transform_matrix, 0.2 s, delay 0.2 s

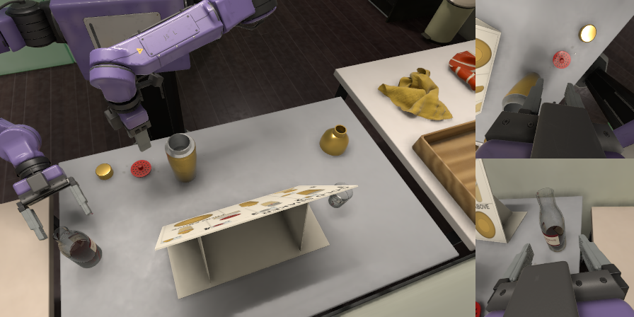R 603 -183 90, 83 36 -43, 41 -91 1, 90. L 444 1 151, 0 0 -100, -89 -45 0, 44. Base. Camera 934 114 738, -54 16 -83, 22 97 4
right matrix: 0.386 0.407 0.828 0.603 0.180 -0.913 0.365 -0.183 0.905 0.008 -0.426 0.090; gripper: 0.090
left matrix: 0.453 -0.892 -0.003 0.444 -0.892 -0.453 0.004 0.001 -0.005 0.001 -1.000 0.151; gripper: 0.044
base: 0.000 0.000 0.000

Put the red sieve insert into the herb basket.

right matrix: 0.385 0.407 0.828 0.603 0.181 -0.913 0.365 -0.182 0.905 0.010 -0.425 0.090
left matrix: 0.452 -0.892 0.000 0.436 -0.892 -0.452 0.000 -0.024 0.000 0.000 -1.000 0.077
